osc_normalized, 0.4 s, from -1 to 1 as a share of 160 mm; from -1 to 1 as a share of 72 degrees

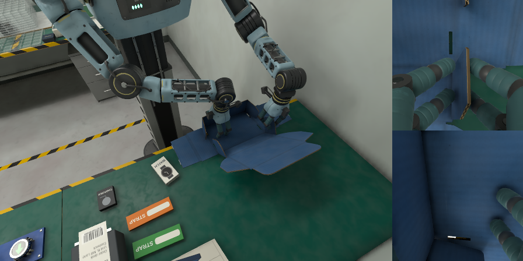R 337 95 23, -13 2 -99, 98 -15 -13, 76, tips 19 -46 131, 19 46 131, -19 43 131, -19 -45 131. L 468 255 61, -6 1 -100, 15 99 0, 10, tips 19 16 131, 19 -10 131, -19 -10 131, -19 10 131. Base. Camera 724 -239 659, -53 31 -79, 56 83 -5

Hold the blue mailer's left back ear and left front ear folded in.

[0.000, 0.000, 0.000, 0.000, 0.000, 0.000, -0.39, 0.000, -0.018, -0.006, 0.000, 0.029, 0.000, 0.000, 0.029, -0.006, 0.000, -0.027, -0.005, -0.075, 0.013, -0.021, -0.025, -0.166, 0.000, 0.98, 0.000, -0.033, -0.012, 0.000, 0.034, -0.018, 0.000, 0.037, -0.020, 0.000, -0.036, -0.019, 0.000, 0.000, 0.000]
